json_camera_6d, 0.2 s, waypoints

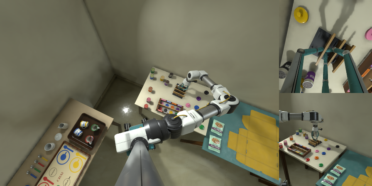R 477 -53 1193, 1 36 93, -48 82 -31, 7, tips 0 -13 200, 4 4 200, -10 6 199. Base. Camera 1143, -1 -36 -93
{"arm": {"position": [0.477, -0.053, 1.193], "rotation": [0.878, 0.446, -0.177, -0.479, 0.820, -0.312], "gripper": 0.007, "thumb": [0.000, -0.013, 0.200], "index": [0.004, 0.004, 0.200], "middle": [-0.010, 0.006, 0.199]}, "base": [0.000, 0.000, 0.000]}

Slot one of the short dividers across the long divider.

{"arm": {"position": [0.475, -0.061, 1.165], "rotation": [0.892, 0.420, -0.167, -0.452, 0.833, -0.318], "gripper": 0.000, "thumb": [0.000, 0.001, 0.194], "index": [-0.010, -0.006, 0.192], "middle": [0.006, -0.003, 0.192]}, "base": [0.000, 0.000, 0.000]}
